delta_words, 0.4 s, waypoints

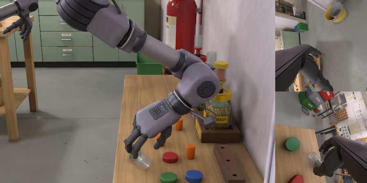R 20 454 871, -24 88 40, -86 0 -51, 53, tips 15 13 124, 24 81 125, 5 81 125, -11 40 66, -27 38 59. L -559 327 1739, -68 73 3, -46 -39 -80, 96, tips 15 12 123, 26 -105 124, 5 -106 125, -16 -106 122, -40 -102 103. Base. Camera 507, 0 33 95, 100 0 0

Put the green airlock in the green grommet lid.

R left 6 down 1 near 3 cw 1 close 1t500500500i500500500m500500500r500501499l500500499 L right 0 B500500500
